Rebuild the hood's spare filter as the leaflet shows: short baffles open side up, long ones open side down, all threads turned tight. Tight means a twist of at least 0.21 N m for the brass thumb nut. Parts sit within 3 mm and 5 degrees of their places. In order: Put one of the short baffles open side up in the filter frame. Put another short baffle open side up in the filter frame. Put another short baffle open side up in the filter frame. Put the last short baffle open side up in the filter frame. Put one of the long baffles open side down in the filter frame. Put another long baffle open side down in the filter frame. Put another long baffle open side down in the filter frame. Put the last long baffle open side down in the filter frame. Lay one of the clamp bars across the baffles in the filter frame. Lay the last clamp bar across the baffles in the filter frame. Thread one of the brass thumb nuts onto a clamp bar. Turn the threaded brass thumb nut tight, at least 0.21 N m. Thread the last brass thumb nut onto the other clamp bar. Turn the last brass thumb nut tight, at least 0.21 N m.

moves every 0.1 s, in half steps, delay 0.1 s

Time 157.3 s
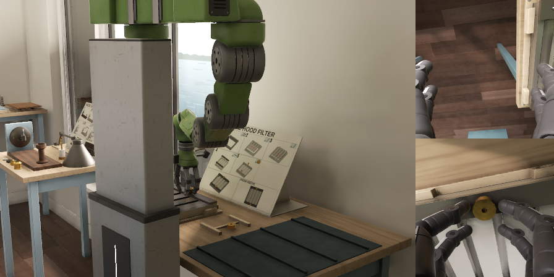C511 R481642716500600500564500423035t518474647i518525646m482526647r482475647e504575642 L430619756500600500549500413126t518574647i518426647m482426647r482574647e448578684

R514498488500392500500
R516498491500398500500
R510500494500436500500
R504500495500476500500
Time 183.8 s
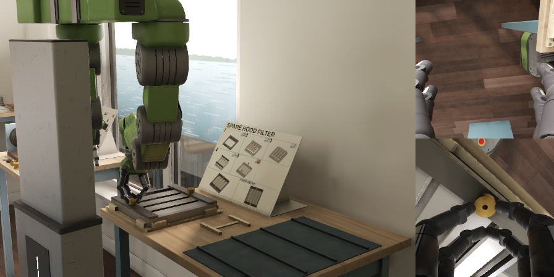C511 R438641686500600501408500540021t518483646i518519647m482507642r482496642e461585612 L384619738500600500549500413126t518574647i518426647m482426647r482574647e402578666

R513500486500612500500i501473489
R510500485500612500500i501473489
R506500483500612500500i501474489
R504500482500612500500i501474489
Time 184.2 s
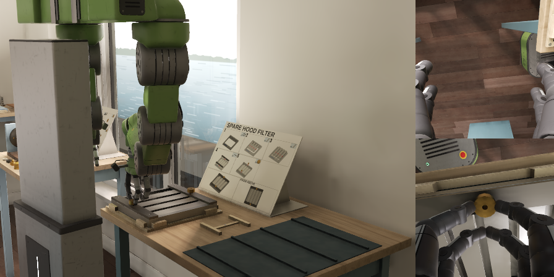C511 R441641683500600500467500595021t518482647i518519647m482507642r482496642e463588609 L384619738500600500549500413126t518574647i518426647m482426647r482574647e402578666

R501500481500604500500
R500500488502566499500t501519492i501475489m500489494r500511494
R500500496
R501500497500504500500
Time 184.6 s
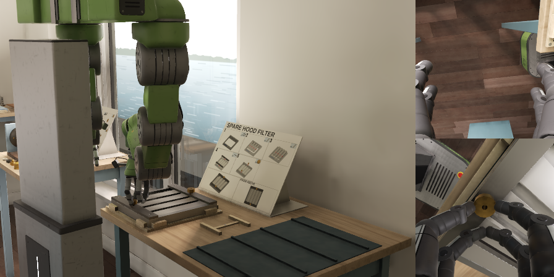C511 R441641680500600501527499596021t518482647i518519647m482507642r482496642e463590607 L384619738500600500549500413126t518574647i518426647m482426647r482574647e402578666

hold
Rt500514494i501480493m500491496r500509496
R500500500499492498500t500505498i500493498m500497499r500503499
R501500502499484498500t500499500i500501500m500501500r500499500
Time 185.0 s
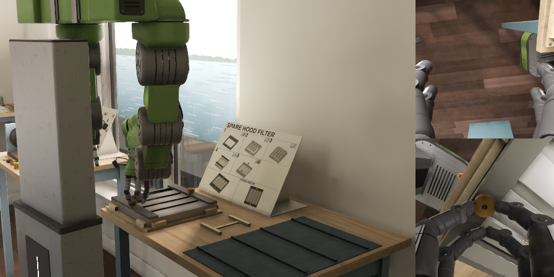C511 R441641680500600500527500596021t519482647i518519647m482507642r482495642e463589607 L384619738500600500549500413126t518574647i518426647m482426647r482574647e402578666

R501500502500478500500t500499500m500501500r500499500
R501502502500468500500t500499500i500502500m500502500r500498500
R500502509502434499500t500499500i500503500m500502500r500498500
R499500514502402499500t500495500i500506500m500508501r500492501
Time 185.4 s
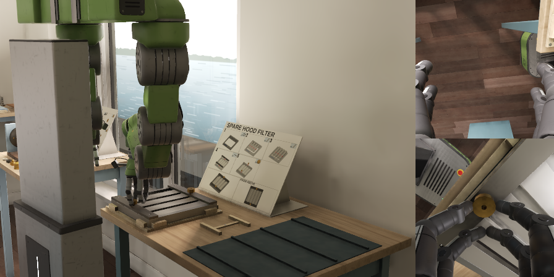C511 R441641681500600500505500600026t519479647i518521647m482509643r482493642e463588608 L384619739500600500549500413126t518574647i518426647m482426647r482574647e402578666

R496498514500388500500t500494499i500507499m500512502r500486502
R492498514500386500500i500503500m500513503r500485503
R488498511500384500500t500499500m500510503r500488503
R484498509500384500500r500493502
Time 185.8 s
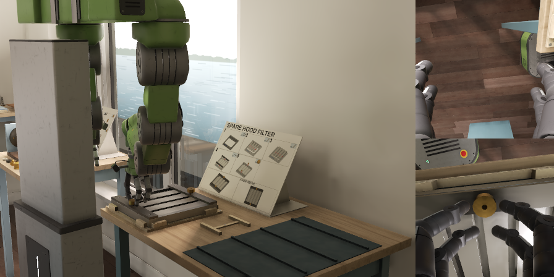C511 R440641685500600500429500571038t519473646i518527647m482520645r482480645e461586612 L384619739500600500549500413126t518574647i518426647m482426647r482574647e402578666

R484500504502384499500i500499500m500503501r500496501
R482500501500384500500m500502500
R482498496500386500500
R483498494501386502500
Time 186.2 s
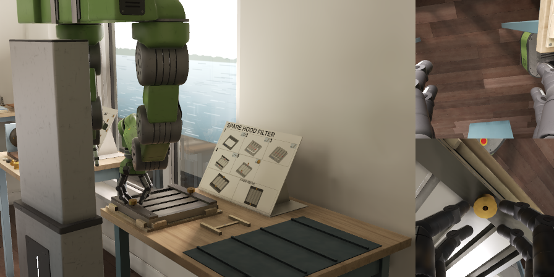C511 R436641687500600500400500492036t519474647i518526647m482525646r482475646e460583613 L384619738500600500549500413126t518574647i518426647m482426647r482574647e402578666

R485500490500384500500
R487500484500384500500
R489498483500384500500
R492498482502384499500
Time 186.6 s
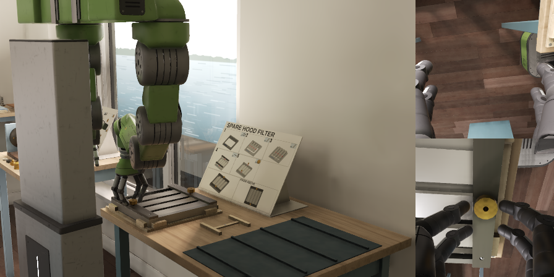C511 R433641684500600500441500419036t519474647i518526647m482525646r482475646e459583611 L384619739500600500549500413126t518574647i518426647m482426647r482574647e402578666

R496498480500384500500
R500500479500386500500
R503500480500386500500
R505498481500384500500
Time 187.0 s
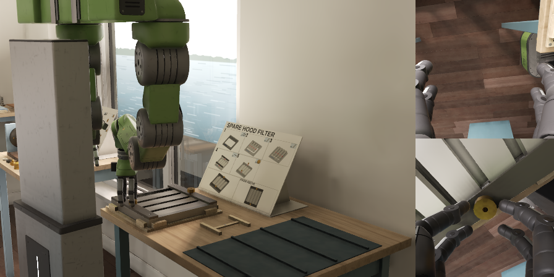C511 R432642681500600500523500403036t519474647i518526647m482525646r482475646e459583608 L384619738500600500549500413126t518574647i518426647m482426647r482574647e402578666

R509498483500384500500
R515500485500384500500
R516500487500384500500
R516498491500386500500
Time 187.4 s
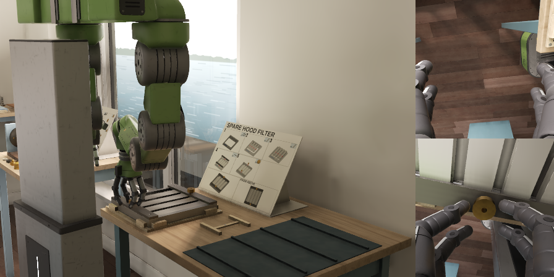C511 R435641678500600500590500455036t519474647i518526647m482525646r482475646e461582605 L384619738500600500549500413126t518574647i518426647m482426647r482574647e402578666

R517498497500386500500
R519498501502384499500
R518500504502384499500
R515500506500392500500
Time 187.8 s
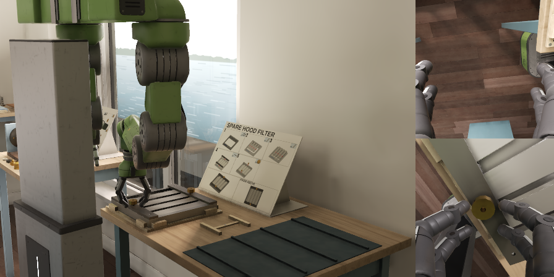C511 R438641678500600500592500539036t519474647i518526647m482525646r482475646e463580604 L384619739500600500549500413126t518574647i518426647m482426647r482574647e402578666

R506498503500432500500e499480507 Le498502501
hold
hold
R500500496500500500500
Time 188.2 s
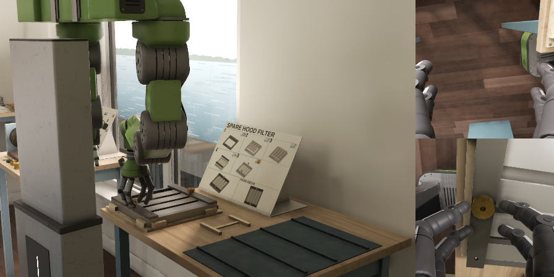C511 R440641679500600500569500572036t519474647i518526647m482525646r482475646e463578605 L384619739500600500549500413126t518574647i518426647m482426647r482574647e402578666

hold
hold
R501500497500508500500t500504500i500497500m500498501r500502501
R500500496500516500500t500509500i500491500m500492501r500507501
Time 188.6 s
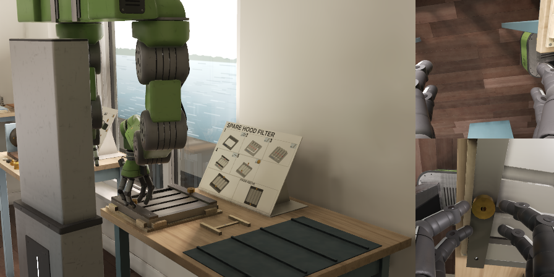C511 R440642679500600500570500571035t519475647i518525647m482525646r482475646e463578605 L384619738500600500549500413126t518574647i518426647m482426647r482574647e402578666

R497498495500522500500t500507500i500494500m500494500r500505500
R494498494500532500500t500507498i500490497m500490497r500510497
R492498493500566500500t500514493i500481491m500481491r500519491
R487498493500598500500t500520490i500472486m500474487r500527487
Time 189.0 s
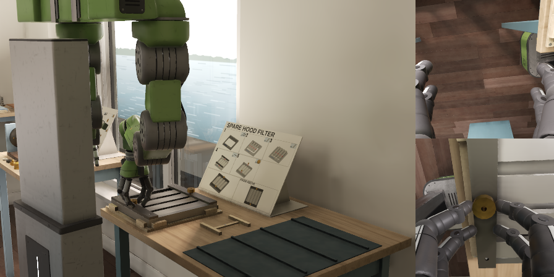C511 R439642678500600500588500547023t519480647i518519646m482514644r482486644e463579604 L384619738500600500549500413126t518574647i518426647m482426647r482574647e402578666

R484498495502612499500t500517493i500477490m500483492r500517492
R483496498502616499500t500519492i500475489m500489495r500511495
R483496503500618500500t500521490i500472486m500486493r500513493
R483496507501618502500t500522490i500471485m500485492r500515492
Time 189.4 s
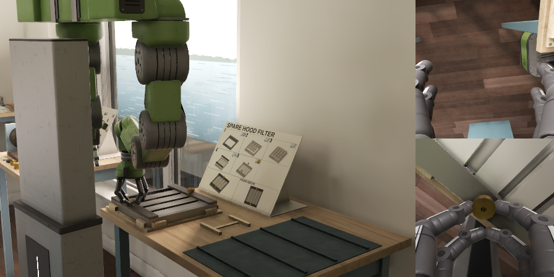C511 R435642677500600500593500464021t518481646i518518645m482506641r482495640e461581605 L384619738500600500549500413126t518574647i518426647m482426647r482574647e402578666

R485496511503618501500t500525489i500467484m500482491r500518491
R489496513502618499500
R493496516500618500500
R495496516500618500500
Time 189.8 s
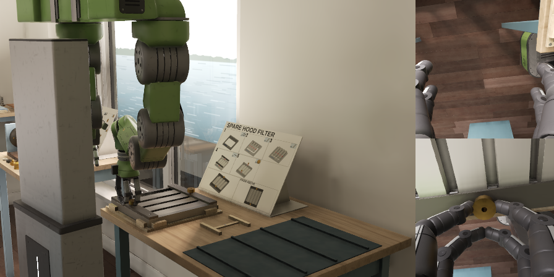C511 R432642680500600500532500405020t518482646i518518646m482505641r482495641e459582608 L384619738500600500549500413126t518574647i518426647m482426647r482574647e402578666

R501496518500616500500
R504496516502616499500
R508496514502616499500i500465482m500482490r500518490
R512496514503618501500
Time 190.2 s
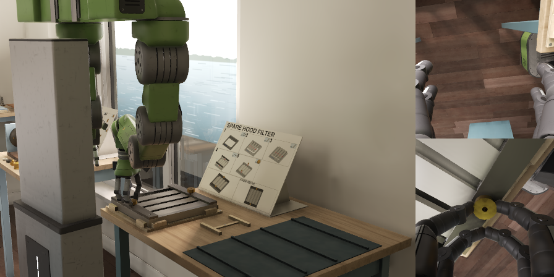C511 R433642684500600500448500415020t518482646i518519646m482505641r482495641e459582611 L384619739500600500549500413126t518574647i518426647m482426647r482574647e402578666

R515496510503618501500
R517498506500618500500
R518498504500616500500
R519498501500616500500
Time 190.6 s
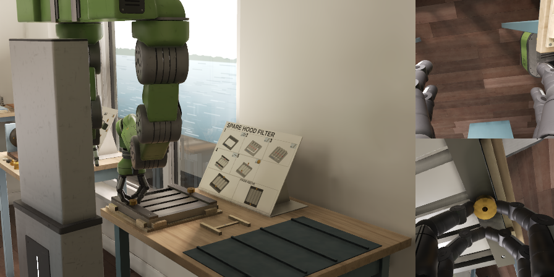C511 R436642686500600500401500486020t518483646i518519646m482505641r482495641e460583612 L384619738500600500549500413126t518574647i518426647m482426647r482574647e402578666

R519496496500618500500
R518496492500618500500
R517498489500616500500
R513498486500616500500
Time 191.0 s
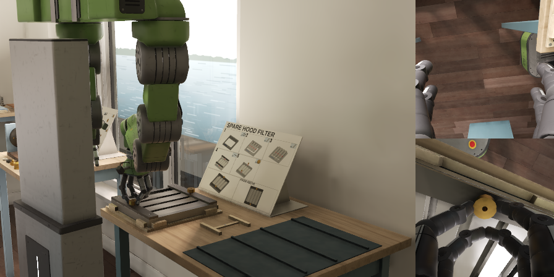C511 R439642685500600500426499567020t518482646i518519646m482505641r482495641e462586611 L384619738500600500549500413126t518574647i518426647m482426647r482574647e402578666

R510498485500616500500
R508498482500616500500
R504498482500618500500
R499498482500610500500
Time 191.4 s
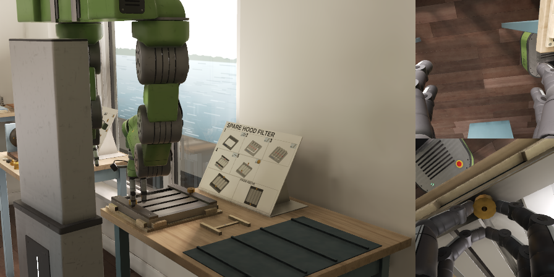C511 R441642682500600501503499600020t518481646i518518646m482505641r482495641e463588608 L384619738500600500549500413126t518574647i518426647m482426647r482574647e402578666

R500498488498570501500
hold
hold
hold
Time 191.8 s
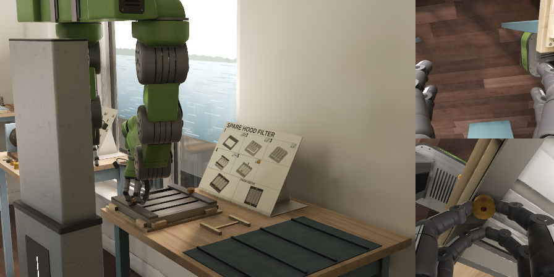C511 R441642680500600500534500594020t518481646i518517646m482505641r482495641e463589607 L384619738500600500549500413126t518574647i518426647m482426647r482574647e402578666

R502498499502492499500t500513495i499482493m500490495r500510495
R503498501502486499500t500499500i500499500m500499500r500501500
R503498501500478500500i500501500m500501500r500499500
R502498503500466500500t500499500i500502500m500501500r500499500
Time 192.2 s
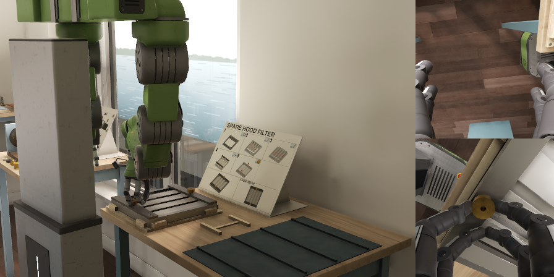C511 R441642681500600500525500597024t519478647i518518646m482507642r482494642e463589607 L384619738500600500549500413126t518574647i518426647m482426647r482574647e402578666

R501498506500432500500t500499500i500502500m500502500r500498500
R500498512500398500500i500503500m500502500r500498500
R496500514500384500500t500495499i500506500m500511502r500489502
R492500514500382500500i500506500m500514504r500486504
